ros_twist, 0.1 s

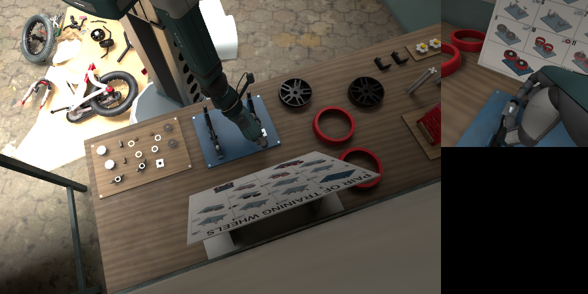R 99 631 33, -36 28 -89, 62 79 0, 20, tips 17 22 106, 17 72 107, 6 43 74. Base. Camera 417 752 825, -25 -25 -94, -55 83 -7

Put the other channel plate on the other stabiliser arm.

twist: {linear: {x: 0.034, y: -0.021, z: 0.058}, angular: {x: 0.00, y: 0.00, z: 0.00}}
gripper: {position: 0.020}
thumb: {thumb_x: 0.006, thumb_y: 0.017, thumb_z: -0.007}
index: {index_x: 0.000, index_y: 0.000, index_z: 0.000}
middle: {middle_x: 0.000, middle_y: 0.000, middle_z: 0.000}
cmd_vel: {linear: {x: 0.000, y: 0.000}, angular: {z: 0.00}}
